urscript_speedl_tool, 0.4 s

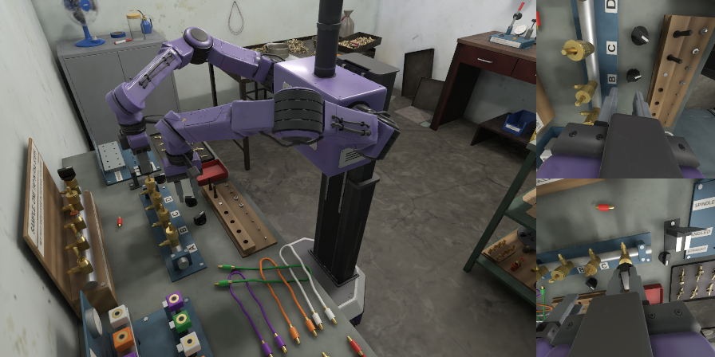R -374 553 788, 0 100 0, -49 0 87, 16. L -232 589 697, -1 100 0, 93 0 38, 30. Base. Camera 1548, -1 61 79, 100 1 0

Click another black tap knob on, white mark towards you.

speedl(in_tool([0.000, 0.000, 0.000, 0.00, 0.00, 0.00]), a=5) # right
rq_move(254) # right
speedl(in_tool([0.001, 0.023, 0.065, 0.01, -0.01, -1.77]), a=5) # left
rq_move(173) # left
set_base([0.000, 0.000, 0.000])
